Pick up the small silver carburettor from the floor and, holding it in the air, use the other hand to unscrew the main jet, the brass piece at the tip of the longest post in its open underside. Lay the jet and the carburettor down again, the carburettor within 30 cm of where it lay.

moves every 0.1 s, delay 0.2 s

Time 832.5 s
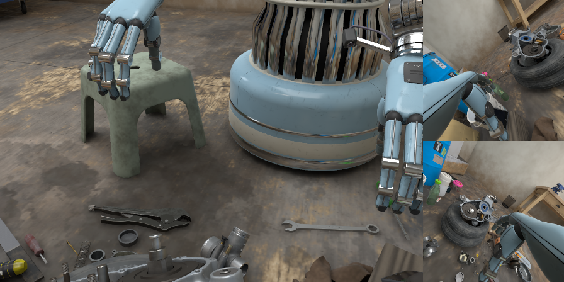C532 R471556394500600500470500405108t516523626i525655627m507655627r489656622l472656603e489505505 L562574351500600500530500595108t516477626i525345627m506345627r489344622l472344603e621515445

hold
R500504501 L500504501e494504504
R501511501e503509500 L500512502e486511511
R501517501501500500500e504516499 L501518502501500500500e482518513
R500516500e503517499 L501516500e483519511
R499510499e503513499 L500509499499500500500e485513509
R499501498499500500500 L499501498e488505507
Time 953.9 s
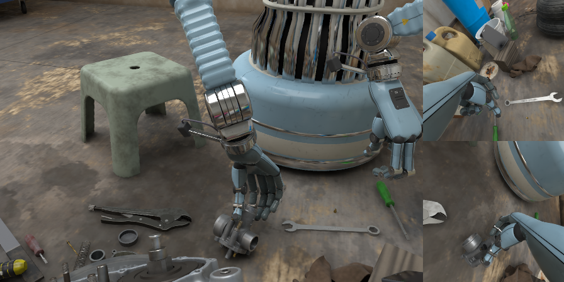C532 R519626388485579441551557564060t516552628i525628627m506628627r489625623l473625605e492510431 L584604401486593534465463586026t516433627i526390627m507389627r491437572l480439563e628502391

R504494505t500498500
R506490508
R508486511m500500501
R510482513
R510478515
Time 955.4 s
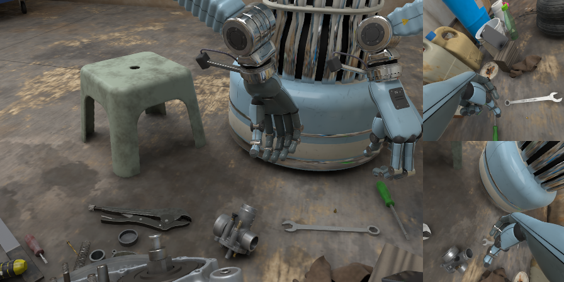C532 R527599402485579441551557564062t516550628i525628627m507628628r489629622l473632607e468502440 L584604401486593534465463586026t516433627i526390627m507389627r491437572l480439563e628502391

hold
hold
hold
hold
hold
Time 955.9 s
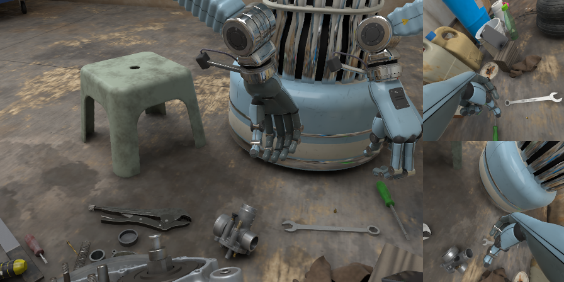C532 R527599402485579441551557564062t516550628i525628627m507628628r489629622l473632607e468502440 L584604401486593534465463586026t516433627i526390627m507389627r491437572l480439563e628502391

hold
hold
hold
hold
hold
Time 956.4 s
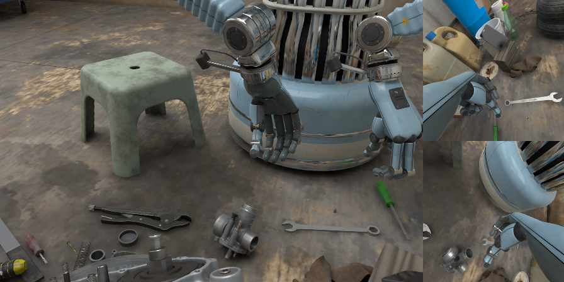C532 R527599402485579441551557564062t516550628i525628627m507628628r489629622l473632607e468502440 L584604401486593534465463586026t516433627i526390627m507389627r491437572l480439563e628502391

done
